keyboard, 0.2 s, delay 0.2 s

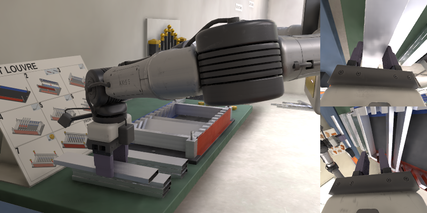R 33 217 1137, -28 71 -65, 28 71 65, 26. L -98 291 700, 2 100 6, 40 -6 92, 49. Base. Camera 365, 0 23 97, 100 -2 0

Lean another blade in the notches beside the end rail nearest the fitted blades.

L> d17 r20 w39 i4 l2 x8
